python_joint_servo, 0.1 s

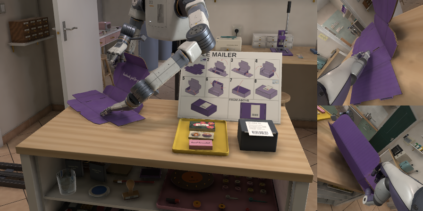R joints 15 12 -51 133 -4 -92 25, 397 17 139, 19 2 -98, 86 48 18, 25, tips 16 19 106, 16 75 107, 6 44 75, -10 40 66, -22 39 60. L joints 62 51 -97 63 144 -48 -104, 554 308 -25, 9 -13 -99, -19 97 -14, 30, tips 55 -104 74, 27 -143 97, 4 -154 101, -18 -145 98, -39 -120 88. Torso joints 739. Base. Camera 1211 1448 541, -56 -75 -34, -80 60 -1
right.servo_j([0.259, 0.204, -0.881, 2.320, -0.067, -1.598, 0.432])
right.gripper.move(0.025)
right.move_thumb(0.016, 0.019, 0.106)
right.move_index(0.016, 0.075, 0.107)
right.move_middle(0.006, 0.044, 0.075)
right.move_ring(-0.010, 0.040, 0.066)
right.move_little(-0.022, 0.039, 0.060)
left.servo_j([1.083, 0.898, -1.693, 1.093, 2.519, -0.840, -1.811])
left.gripper.move(0.030)
left.move_thumb(0.055, -0.104, 0.074)
left.move_index(0.027, -0.143, 0.097)
left.move_middle(0.004, -0.154, 0.101)
left.move_ring(-0.018, -0.145, 0.098)
left.move_little(-0.039, -0.120, 0.088)
torso.move(0.739)
base.move(0.000, 0.000, 0.000)

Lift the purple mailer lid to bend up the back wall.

right.servo_j([0.449, 0.197, -0.900, 2.219, 0.006, -1.693, 0.555])
right.move_thumb(0.017, 0.019, 0.106)
right.move_little(-0.021, 0.039, 0.060)
left.servo_j([1.096, 0.887, -1.726, 1.088, 2.480, -0.825, -1.779])
left.gripper.move(0.015)
left.move_index(0.028, -0.139, 0.102)
left.move_middle(0.006, -0.139, 0.116)
left.move_little(-0.040, -0.122, 0.086)
